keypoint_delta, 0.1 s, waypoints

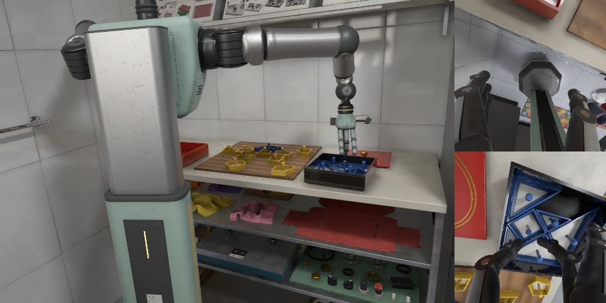R 449 390 1299, -2 100 -10, -21 -10 -97, 22, tips 0 -21 145, 23 93 137, 0 19 147, -23 95 136. L -314 329 1383, 0 100 0, 98 0 -19, 126, tips 0 76 145, 23 -74 147, 0 -74 147, -23 -74 147. Base. Camera 495, -2 27 96, 100 7 0

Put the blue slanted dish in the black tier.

R500495500500501503498500494t500499500i500509493m500501499r500504496 L500500500 B500500499
